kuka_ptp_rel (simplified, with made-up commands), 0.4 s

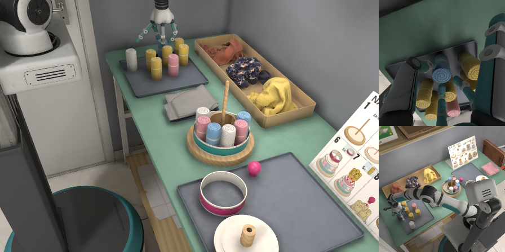R joints -38 64 65 0 50 110, 595 411 886, 0 0 -100, 30 -95 0, 50, tips 0 -33 147, 113 -37 129, 20 27 147, -20 27 147, -112 -37 129. Torso joints 783. Base. Camera 91 -933 1574, 34 69 -65, 91 -42 3

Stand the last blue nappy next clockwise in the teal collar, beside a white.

PTP_REL {A1 0.03, A2 1.06, A3 -0.70, A4 -0.01, A5 -0.14, A6 -0.02}
GRIP(27.9)
SET_thumb({thumb_x 0.0, thumb_y 4.3, thumb_z -2.2})
SET_index({index_x -2.4, index_y 0.5, index_z 2.3})
SET_middle({middle_x -1.4, middle_y -1.6, middle_z -1.3})
SET_ring({ring_x 1.5, ring_y -1.6, ring_z -1.2})
SET_little({little_x 1.5, little_y 0.5, little_z 1.5})
